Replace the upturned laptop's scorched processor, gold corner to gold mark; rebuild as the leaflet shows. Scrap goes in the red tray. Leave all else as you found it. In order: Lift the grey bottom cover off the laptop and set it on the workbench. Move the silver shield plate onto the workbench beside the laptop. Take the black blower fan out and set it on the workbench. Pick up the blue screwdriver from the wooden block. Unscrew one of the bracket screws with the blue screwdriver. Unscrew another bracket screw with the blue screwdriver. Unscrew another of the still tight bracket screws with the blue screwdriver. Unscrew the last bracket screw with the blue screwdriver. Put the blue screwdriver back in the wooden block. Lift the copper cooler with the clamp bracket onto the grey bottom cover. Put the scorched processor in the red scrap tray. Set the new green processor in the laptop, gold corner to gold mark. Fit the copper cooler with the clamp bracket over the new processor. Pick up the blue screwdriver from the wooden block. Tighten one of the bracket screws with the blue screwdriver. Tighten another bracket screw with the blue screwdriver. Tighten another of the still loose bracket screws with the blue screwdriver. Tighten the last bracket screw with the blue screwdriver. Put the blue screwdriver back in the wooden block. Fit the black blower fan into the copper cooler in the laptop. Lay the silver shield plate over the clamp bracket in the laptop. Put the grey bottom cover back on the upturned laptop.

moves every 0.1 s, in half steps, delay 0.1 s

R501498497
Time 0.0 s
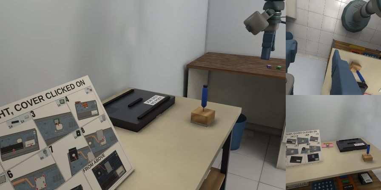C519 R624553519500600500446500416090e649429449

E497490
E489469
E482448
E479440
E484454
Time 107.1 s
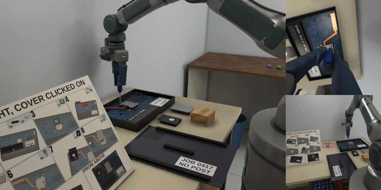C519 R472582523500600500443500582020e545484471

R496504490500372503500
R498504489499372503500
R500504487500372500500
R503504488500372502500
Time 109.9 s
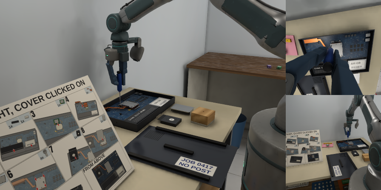C519 R475581522500600500582500558020e547481471

R503496486500626500500
R502496486500626500500
R499498488500626498500
R497496490500626498500
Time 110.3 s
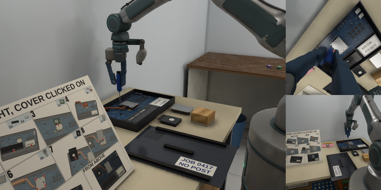C519 R476581520500600500599500486020e548479469

R495498491499626498500
R493496493500626500500
R493498493500626500500
R491496495500628500500
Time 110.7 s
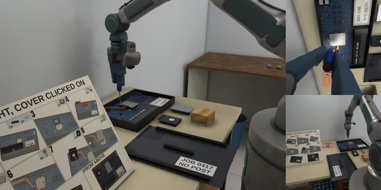C519 R475581519500600500552500415020e547480469

R492498499500628500500
R492498501500626500500
R492498503500626500500
R493496504500626500500
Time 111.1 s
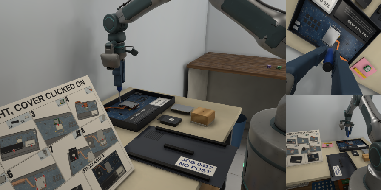C519 R473581519500600499468500405020e546481469

R495496508500628500500
R497498508501628499500
R499498509501626498500
R501498509501626498500
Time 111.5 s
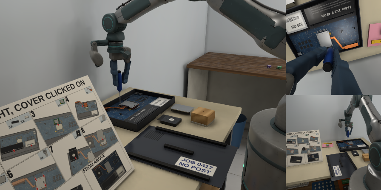C519 R471581520500600499406500465020e545483470

R505496509502626500500
R507496507502628500500
R511498507500628500500
R508500507500618500500
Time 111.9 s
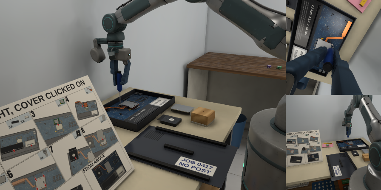C519 R471581522500600500413500550020e545483471

R507504505500576500500
R503506500501522498500
R498506495500454500500
R495506493502404501500
